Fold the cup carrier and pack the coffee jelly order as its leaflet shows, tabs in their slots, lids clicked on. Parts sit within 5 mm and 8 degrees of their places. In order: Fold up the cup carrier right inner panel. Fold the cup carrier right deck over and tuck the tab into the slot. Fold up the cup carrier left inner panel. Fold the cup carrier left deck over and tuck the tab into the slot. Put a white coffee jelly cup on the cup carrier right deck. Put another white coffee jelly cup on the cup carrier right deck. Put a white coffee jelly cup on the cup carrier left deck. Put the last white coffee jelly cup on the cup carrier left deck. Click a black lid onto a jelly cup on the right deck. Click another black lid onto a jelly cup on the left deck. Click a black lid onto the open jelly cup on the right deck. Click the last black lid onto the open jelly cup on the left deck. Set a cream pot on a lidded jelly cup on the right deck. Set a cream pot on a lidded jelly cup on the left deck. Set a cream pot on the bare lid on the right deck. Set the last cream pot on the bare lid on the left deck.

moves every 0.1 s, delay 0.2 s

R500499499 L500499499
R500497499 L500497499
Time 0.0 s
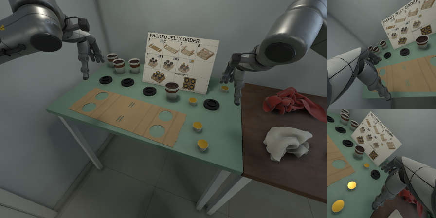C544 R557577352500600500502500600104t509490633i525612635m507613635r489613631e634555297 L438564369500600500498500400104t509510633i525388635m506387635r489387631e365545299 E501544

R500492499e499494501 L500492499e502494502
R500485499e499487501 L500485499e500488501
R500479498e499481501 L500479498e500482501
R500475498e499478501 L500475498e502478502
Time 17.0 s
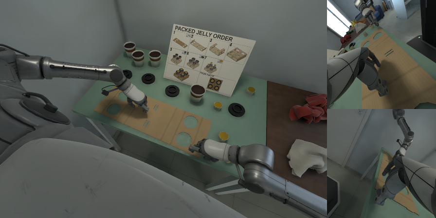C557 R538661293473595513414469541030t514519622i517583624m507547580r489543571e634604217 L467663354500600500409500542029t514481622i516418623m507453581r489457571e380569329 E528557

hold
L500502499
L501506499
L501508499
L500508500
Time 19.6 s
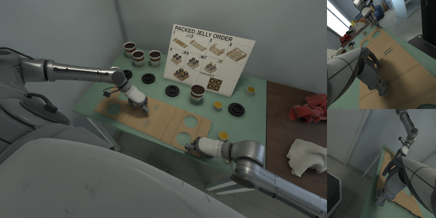C557 R535664296477597511413475542031t514518623i517583624m507547580r489543571e631608222 L467666355500600500409500542029t514481623i517419623m507453581r489457571e381572330 E528557

R497506501 Lt500498500
R492503503
R489502505t500499501
R490501504500500501500
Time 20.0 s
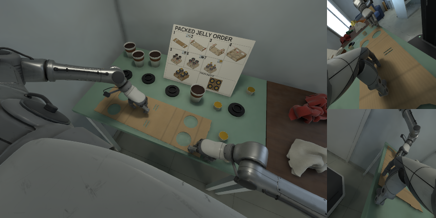C557 R538666295481598510412479542029t515520621i517583624m507547580r489543571e632607221 L467666355500600500410500543029t514481622i517418623m507453581r489457571e381572330 E528557

R494498502502499506500t500499502
R498493501505500510500 Li498493503
R499487501505500511500
R498483501505500509500 Lt500497501
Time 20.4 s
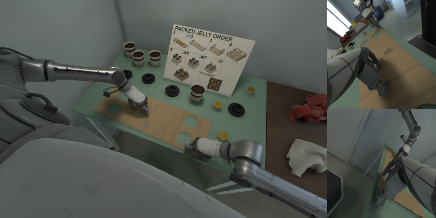C557 R534665296477597511413474541032t514516622i517583624m507547580r489543571e631608222 L467666355500600500410500543029t514481622i517418623m507453581r489457571e381572330 E528557

R497481502503500506500t501505500
R495480502502500504500t501506500 Li498492503
R493478503t502508499
R491476505t502510499
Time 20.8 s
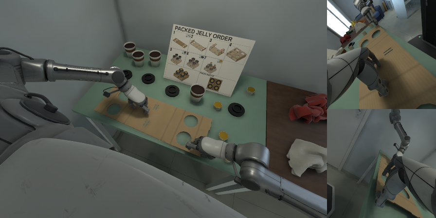C557 R533658297466593516416462540036t513513623i517583624m507547580r489543571e633605220 L467666355500600500410500543029t514481622i516418623m507453581r489457571e381572330 E528557

R488475506500499500500t502511499
R486475507499499499500t502513499
R482474509499500498500t503514499 Li498491503
R477473510499500497500t503515498
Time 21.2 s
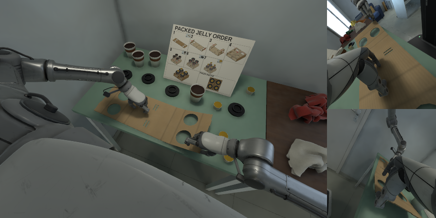C557 R530648298466593516416463540036t513512623i517583624m507547580r489543571e633605224 L467666355500600500410500543029t514481622i517419623m507453581r489457571e381572330 E528557

R473474513499499497500t503516498
R474479513499499497500t503516499 Li498490503
R486491506
R501503498500500500500 Li498490503
